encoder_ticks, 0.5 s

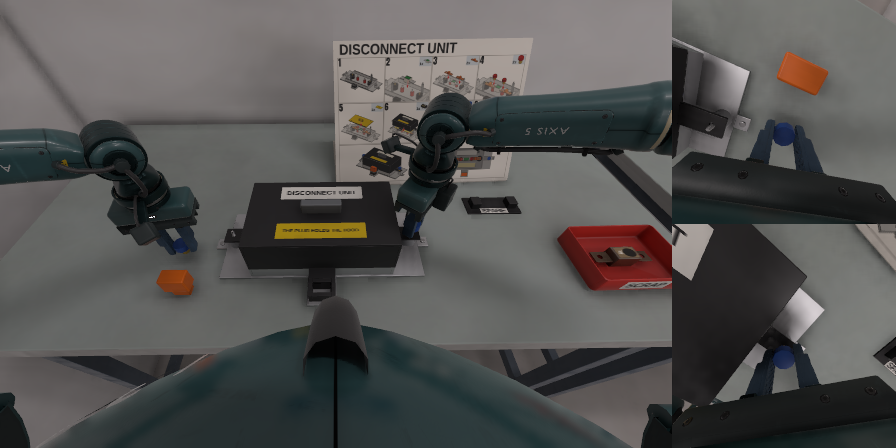R joints 98 37 -109 103 -87 75 -167, 446 -146 52, 0 -1 -100, 79 -61 0, 26. L joints 105 60 -122 113 -90 70 62, 410 285 35, 0 0 -100, -19 98 0, 26. Torso joints 402. Base. Head 0 50. Camera 106 0 460, 64 0 -77, 0 -100 0
3160,2465,805,3225,1055,2900,150,26,3243,2733,666,3331,1020,2848,2750,26,402,0,0,2048,2047,2617

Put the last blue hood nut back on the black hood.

3156,2465,803,3224,1053,2897,150,16,3246,2657,707,3312,1059,2874,3290,17,402,0,0,2048,2047,2617
